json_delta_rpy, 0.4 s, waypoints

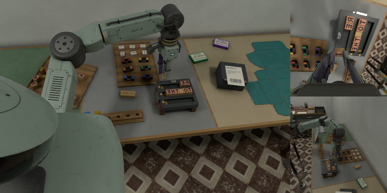R 635 -395 130, -12 -2 -99, -97 -21 13, 23. Base. Camera -33 -188 865, 59 -12 -80, -11 -99 7

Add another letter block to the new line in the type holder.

{"arm": {"position": {"x": -19.0, "y": -57.7, "z": -3.7}, "rotation": {"roll": -0.3, "pitch": 0.7, "yaw": -8.3}, "grip": 0.16}}
